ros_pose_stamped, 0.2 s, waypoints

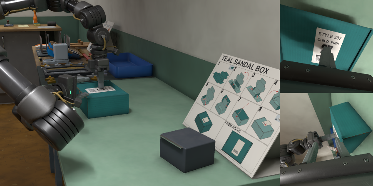R 467 -66 135, 82 56 -6, -7 0 -100, 49. L 566 55 102, 4 0 -100, -1 -100 0, 0. Base. Camera 151 -1279 463, 39 88 -27, 91 -40 1
right_pose: {position: {x: 0.4669, y: -0.0657, z: 0.1351}, orientation: {x: -0.636, y: 0.353, z: -0.307, w: 0.614}}
right_gripper: {position: 0.0489}
left_pose: {position: {x: 0.5661, y: 0.0545, z: 0.1021}, orientation: {x: 1.000, y: -0.005, z: 0.018, w: 0.001}}
left_gripper: {position: 0.0000}
base: {forward: 0.0000, left: 0.0000, turn_left: 0.000}

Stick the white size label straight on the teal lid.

right_pose: {position: {x: 0.4753, y: -0.1164, z: 0.1431}, orientation: {x: -0.635, y: 0.353, z: -0.307, w: 0.615}}
right_gripper: {position: 0.0530}
left_pose: {position: {x: 0.5624, y: 0.0548, z: 0.0917}, orientation: {x: 1.000, y: -0.005, z: 0.016, w: 0.001}}
